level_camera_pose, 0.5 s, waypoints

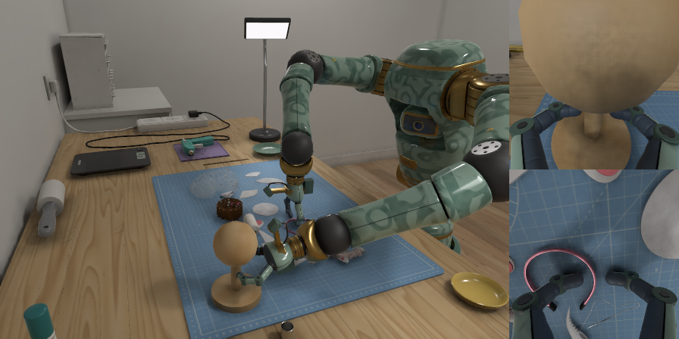R 86 410 673, 0 100 0, -28 0 96, 17, tips 0 -14 84, 0 14 84. L -34 359 444, -94 21 -28, -29 0 96, 21, tips 0 18 83, 0 -15 83. Camera 1160, 0 39 92, 100 0 0
R521603418500600500472500596017t500500500i500500500 L491590361406521472471500596021t500500500i500500500

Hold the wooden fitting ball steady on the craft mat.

R522602419500600500472500596017 L492590361406521472471500596026t500501501i500496501
